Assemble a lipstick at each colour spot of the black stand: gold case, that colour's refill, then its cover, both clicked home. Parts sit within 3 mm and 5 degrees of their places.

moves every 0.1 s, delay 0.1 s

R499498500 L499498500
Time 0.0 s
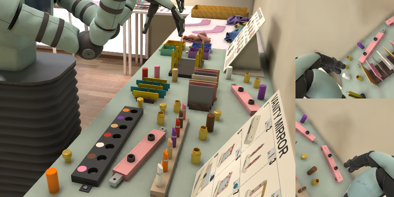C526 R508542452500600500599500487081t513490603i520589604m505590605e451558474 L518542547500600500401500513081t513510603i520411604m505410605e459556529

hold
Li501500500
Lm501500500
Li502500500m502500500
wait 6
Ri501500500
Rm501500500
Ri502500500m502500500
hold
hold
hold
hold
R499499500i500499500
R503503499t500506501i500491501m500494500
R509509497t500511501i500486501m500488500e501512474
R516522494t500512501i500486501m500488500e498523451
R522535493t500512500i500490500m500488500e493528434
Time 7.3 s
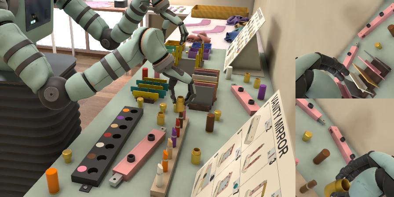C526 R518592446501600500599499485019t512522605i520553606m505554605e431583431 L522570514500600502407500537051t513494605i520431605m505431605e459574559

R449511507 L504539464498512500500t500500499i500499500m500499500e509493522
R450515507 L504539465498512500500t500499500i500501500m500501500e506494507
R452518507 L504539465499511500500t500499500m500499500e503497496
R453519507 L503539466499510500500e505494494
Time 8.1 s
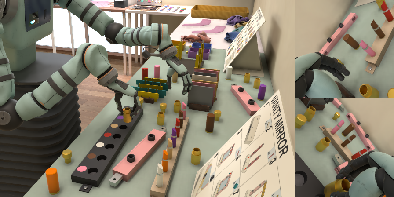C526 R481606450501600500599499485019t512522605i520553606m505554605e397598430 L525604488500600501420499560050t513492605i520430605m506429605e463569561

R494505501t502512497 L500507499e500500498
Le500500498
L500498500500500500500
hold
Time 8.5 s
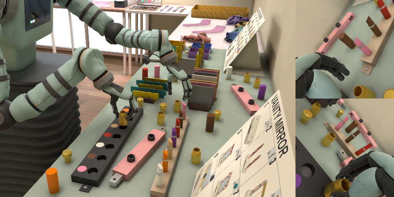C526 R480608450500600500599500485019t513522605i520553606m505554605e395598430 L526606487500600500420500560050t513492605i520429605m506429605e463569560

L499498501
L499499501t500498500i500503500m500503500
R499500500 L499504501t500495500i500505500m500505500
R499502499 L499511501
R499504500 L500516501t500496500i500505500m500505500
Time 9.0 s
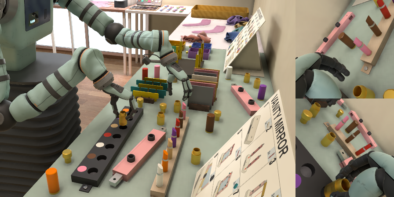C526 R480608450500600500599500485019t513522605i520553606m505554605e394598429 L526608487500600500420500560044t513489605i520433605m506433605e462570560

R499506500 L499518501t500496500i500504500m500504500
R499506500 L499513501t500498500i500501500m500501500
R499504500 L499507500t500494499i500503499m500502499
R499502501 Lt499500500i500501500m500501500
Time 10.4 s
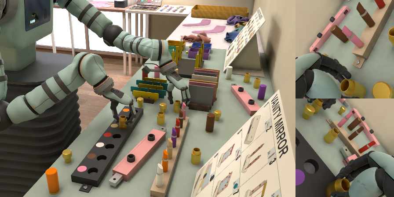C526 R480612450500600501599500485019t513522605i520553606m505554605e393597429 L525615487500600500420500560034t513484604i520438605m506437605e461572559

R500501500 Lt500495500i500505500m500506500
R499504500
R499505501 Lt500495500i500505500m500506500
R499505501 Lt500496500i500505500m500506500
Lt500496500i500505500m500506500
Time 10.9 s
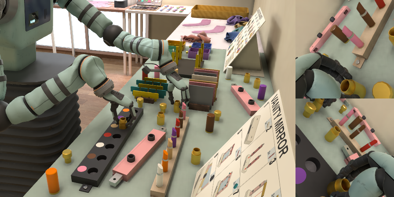C526 R480614450500600500599500485019t513522605i520553606m505554605e392597428 L525615487500600500420500560023t513479604i520443605m506443606e461572559

R499500501 Lt500501500i500506500m500501500
Lt500496499i500501499m500502499
Lt500491498i500502499m500503498
Lt501486497i499503499m500505498
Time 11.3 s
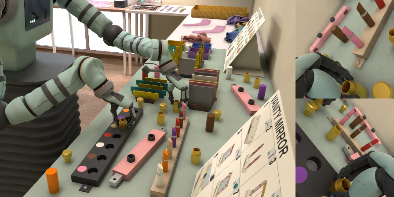C526 R480615450500600500599500485019t513522605i520553606m505554605e392597428 L525615487500600500420500560021t513479605i520445606m506446606e461572559

Lt501488497i499504499
Rt501509498i499495499m500496499 L499497501t501488497i499506498m499506498
R499499501t500503500i500498500m500499500 L499490501t501489497i499507498
Rt500499500i500501500m500501500 L498481503
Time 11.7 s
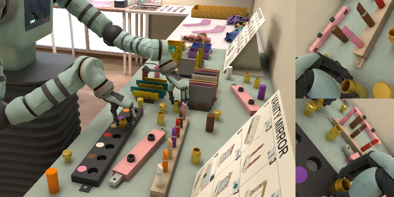C526 R480615450500600500599500485019t513522605i520553606m505554605e392597428 L525615488500600500420500560019t513477604i520445605m505446606e461571560

R499499500t500499500i500501500m500501500 L494468509
Rt500498500i500502500m500502500 L489459518
R499498501t500498500i500503500m500503500 L483460527
R499497501t500495500i500507500m500506500 L479466535
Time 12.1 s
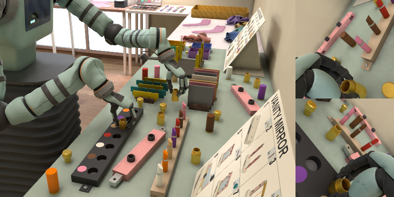C526 R480615450500600501599500485023t513520605i521555606m505556605e392597428 L522601493500600500420500560019t513477604i520445605m505446605e461572568

R499492501t500492500i500510500m500509500 L476473540
R500485502t500494500 L475478543
R503477504 L476484541
R508472508 L478490536
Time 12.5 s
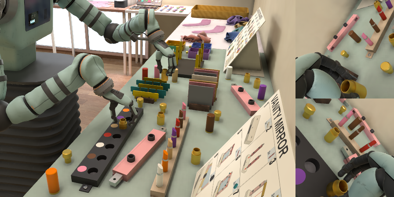C526 R480610450500600501599500485039t513513605i521565606m505565605e395598430 L512590510501600500420501560019t513477604i520445605m505446605e456574584

R515469516e534499518 L484497526
R522469523e544492510 L491501516
R526471526e549486502 L496501507
R527473527e547482502 L498499502
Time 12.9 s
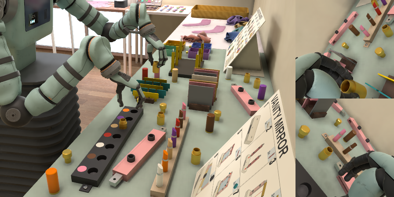C526 R488597459500600500599500485040t512513605i521565606m505565605e413595435 L506589520500600500420500560019t513477604i520445605m505446605e453576592

R524477525e540482504
R520482521e532483503
R514490515e521487498
R508496509e512491495
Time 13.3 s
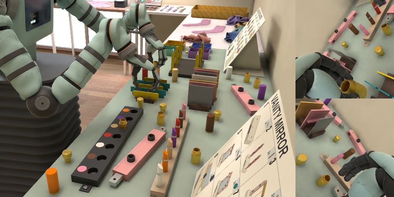C526 R498589469500600500599500485040t512513605i521565606m505565605e427588437 L506589520500600500420500560019t513477604i520445605m505446605e453576592

Re505495495
hold
R499499500
R499499500
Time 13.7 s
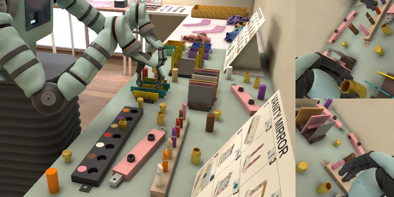C526 R500589470500600500599500485040t512513605i521565606m505565605e428587436 L506589520500600500420500560019t513477604i520445605m505446605e453575592

hold
B501503494
B502507483
B503512471
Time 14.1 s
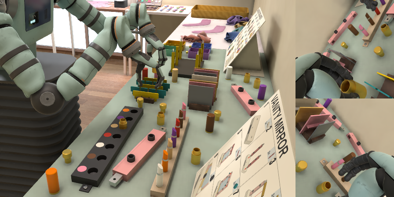C526 R499589469500600501599500483040t512513605i521565606m505565605e427587436 L506589518500600500422500562019t513477604i520445605m505446605e455575591

Lt500489497 B505517461
B506521451
B508525442
B509528435
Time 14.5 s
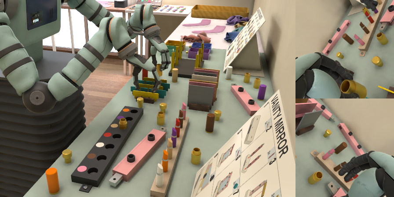C526 R496589460500600501595500469040t512513605i521565606m505565605e419587438 L510589508500600500432500573019t513477604i520445605m505446605e470575588

B510530430
B510532426
B510533424
B510532425
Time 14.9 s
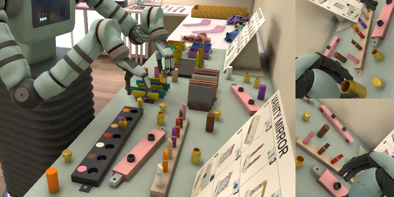C526 R488589448500600500585500448040t512513605i521565606m505565605e408587444 L513589492500600500450500586019t513477604i520445605m505446605e492575578

B510531427
B510530430
B509527436
B508524444
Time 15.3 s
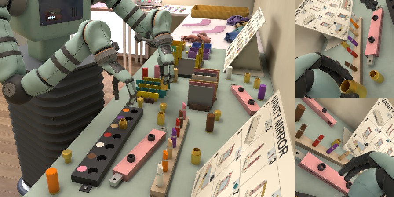C526 R479589439500600500572500431040t512513605i521565606m505565605e400587451 L513589476500600500469500595019t513477604i520445605m505446605e510575565

B506521452
B505517462
B503511473
B502506485
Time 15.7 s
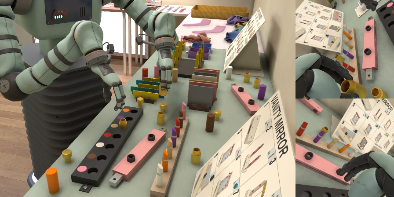C526 R473589434500600500563500423040t512513605i521565606m505565605e396587456 L511589467500600500481500598019t513477604i520445605m505446605e519575555

hold
hold
hold
hold
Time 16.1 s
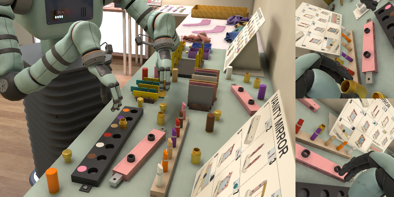C526 R472589434500600500563500422040t512513605i521565606m505565605e396587457 L510589466500600500482500598019t513477604i520445605m505446605e520575555

hold
R500498501 L500498501
R499497501e504504499 L499497501e502502497
Re508509500 Le505506495
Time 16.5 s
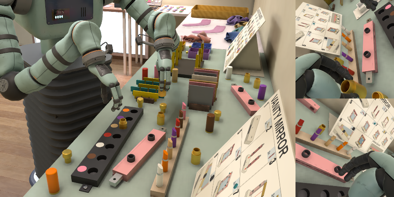C526 R472589434500600500563500422040t512513605i521565606m505565605e396587456 L510589466500600500482500598019t513477604i520445605m505446605e520576555

R499499500e510513501 L499499500e506508494
R500500500e509511501 Le505507494
Re505506500
R499497501 L499498501
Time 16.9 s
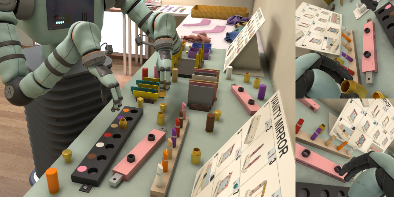C526 R472590433500600501563500422040t512513605i521565606m505565605e400592457 L510589466500600500482500598019t513477604i520445605m505446605e522579553

hold
hold
hold
R497494498e497496492 L495497494
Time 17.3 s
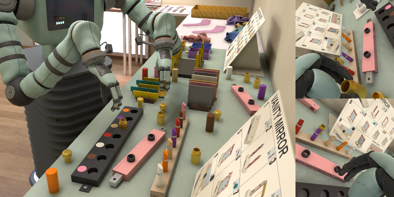C526 R472589434500600500563500422040t512513605i521565606m505565605e400592457 L510589466500600500482500598019t513477604i520445605m505446605e522579553

R492489494500499500500e494493485 L489495487
R482486486500497500500e488494483 L480499476500501500500
R473484478500495500500e482495484 L472504466500502500500
R467485474500493500500 L469507461500503500500
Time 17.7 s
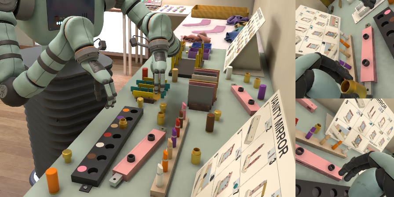C526 R465584427500600500566500425040t512513605i521565606m505565605e395589451 L503590456500600501483499599019t513477604i520445605m505446605e518578542

R465488472500492500500 L468510460499503500500
R465490472500491500500 L467512460499503500500
R466491472500491501500 L468512461499503500500
R470493475500493501500 L469513462499504500500e481487468
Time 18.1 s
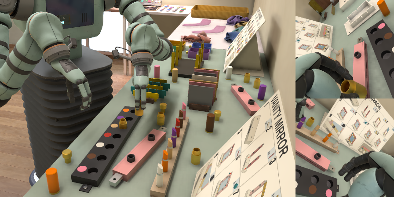C526 R450580414500600500576500435040t512513605i521565606m505565605e382586444 L489595437500600501488499599019t513477604i520445605m505446605e508576527

R474496480500496500500 L469514461499504500500e488476467
R483499487499498500500 L470514461499503500500e485473467
R491501493 L471514463499503500500e474479468
R496501498 L473514466
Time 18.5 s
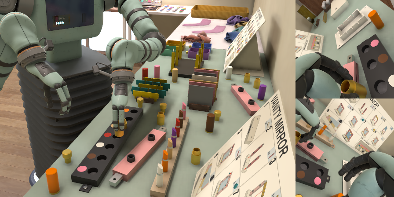C526 R442580407500600500579500438040t512513605i521565606m505565605e375586443 L476602420500600501493499600019t513477604i520445605m505446605e500566512

R499499501 L477513471499502500500e468482475
L484510480e477483482
L491507490e486489490
L496503497
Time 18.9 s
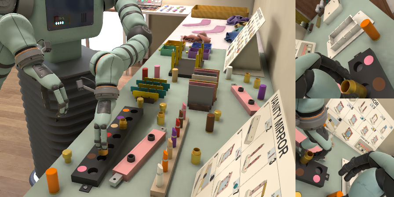C526 R442580407500600500578500438040t512513605i521565606m505565605e375586443 L468608410500600501495499600019t513477604i520445605m505446605e489560504

L500499500
hold
hold
L500499502
L500501502e501497499
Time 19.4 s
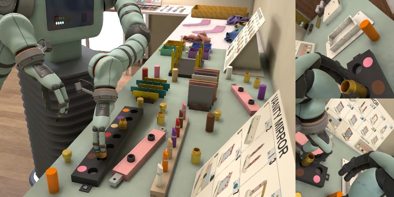C526 R442580407500600500578500438040t512513605i521565606m505565605e375586443 L468608409500600501495499600019t513477604i520445605m505446605e489559503

L500502501e501495498
L501503501e500496498
L500504502e499497499
L500503502e499497499
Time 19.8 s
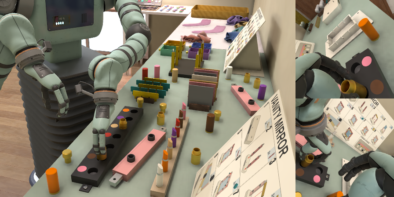C526 R442580407500600500578500438040t512513605i521565606m505565605e375586443 L468610409500600501495499600019t513477604i520445605m505446605e490558503

L500501502e498498499
hold
hold
hold
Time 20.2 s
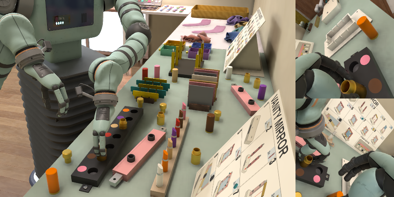C526 R442580407500600500578500438040t512513605i521565606m505565605e375586443 L468611409500600501495499600019t513478604i520446605m505447605e490558503

hold
hold
L500501502
L500504502e498498499
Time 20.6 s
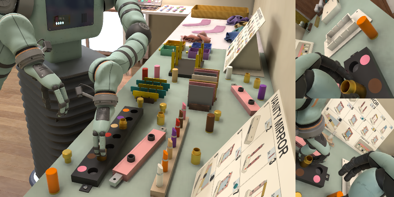C526 R442580407500600500578500438040t512513605i521565606m505565605e375586443 L468611409500600501495499600019t513478604i520446605m505447605e489558503

L500505502e498497498
L500504502e498498499
L500502502e498499499
Le498499499
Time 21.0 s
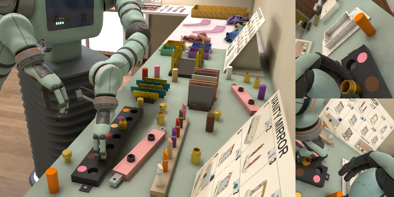C526 R442580407500600500578500438040t512513605i521565606m505565605e375586443 L468614409500600501495500600019t513478604i520446605m505447605e489557502

hold
hold
Le496504501
L500499502e493511503
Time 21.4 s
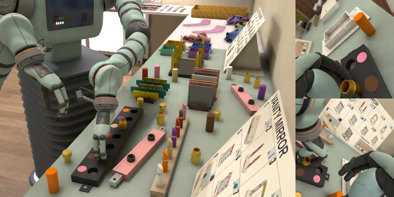C526 R442580407500600500578500438040t512513605i521565606m505565605e375586443 L468614409500600500495500600019t513478604i520446605m505447605e489557503

Le489514504
Le487515504
Lm500504498e486514504
Lt500495499i499503499m500502499
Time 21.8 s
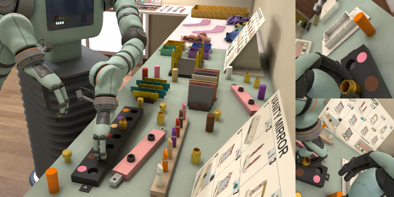C526 R442580407500600500578500438040t512513605i521565606m505565605e375586443 L468614409500600501495499600019t513478604i520446605m505446605e484564504

L500499501t500501500i500499500m500500501
Lm500499500
Lt500501500i500498500m500498500
Lt500502500i500498500m500498500
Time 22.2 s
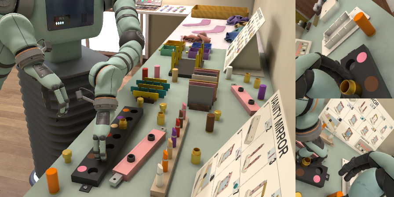C526 R442580407500600500578500438040t512513605i521565606m505565605e375586443 L468614409500600501495499600023t512480604i520444605m505445605e484564504

Lt500503500i500497500m500497500
L500493502t500509500i500491500m500490500
L500485502t500512500i500487500m500486500e507493498
L504481509t500509500e521494503
L510482522e534502513
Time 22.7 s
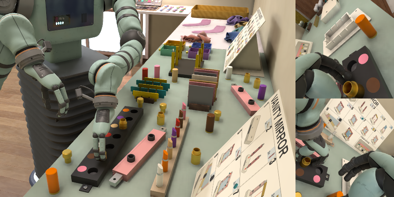C526 R442580407500600500578500438040t512513605i521565606m505565605e375586443 L468610410500600500495500600043t512489605i520433605m505433606e488563505

R505497504 L516486535e540512524
R511494507 L521488544500501501500
R522495513500499500500e519499499 L524490548
R534499519e528500503 L525491549e530519539
